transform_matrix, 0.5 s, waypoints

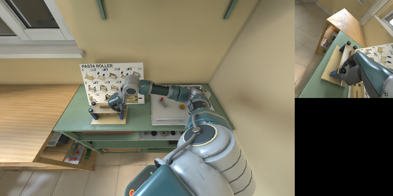R 470 -122 122, -1 -1 -100, 71 70 -1, 6, tips 9 34 123, 17 65 125, 7 44 65, -10 41 58, -21 40 52. Base. Head -39 50. Camera 111 -53 619, 50 -40 -77, -63 -78 0
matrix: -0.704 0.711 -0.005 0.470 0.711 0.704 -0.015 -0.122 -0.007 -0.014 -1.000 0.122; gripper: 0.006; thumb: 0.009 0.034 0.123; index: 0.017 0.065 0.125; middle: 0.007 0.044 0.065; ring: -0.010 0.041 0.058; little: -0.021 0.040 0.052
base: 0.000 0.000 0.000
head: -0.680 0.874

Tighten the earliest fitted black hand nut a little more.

matrix: -0.409 0.912 -0.004 0.472 0.912 0.409 -0.018 -0.122 -0.014 -0.011 -1.000 0.123; gripper: 0.000; thumb: 0.024 0.076 0.098; index: 0.023 0.023 0.102; middle: 0.007 0.045 0.063; ring: -0.010 0.042 0.056; little: -0.021 0.042 0.051
base: 0.000 0.000 0.001
head: -0.670 0.873
